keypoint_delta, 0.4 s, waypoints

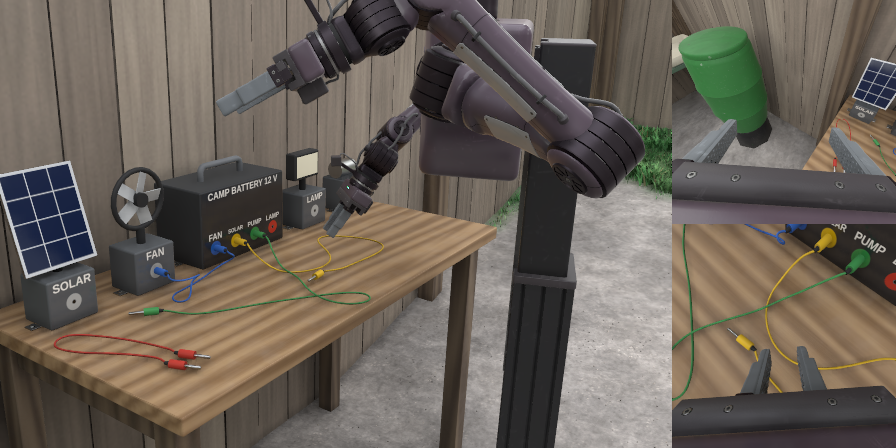R -3 541 1624, -56 82 -12, -21 0 98, 30. L -126 139 921, -86 50 -6, 2 14 99, 110. Base. Camera 635, 1 31 95, 100 -2 0

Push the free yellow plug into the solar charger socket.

R484531476545499453505500434 L500500500500500500500500500 B500500500
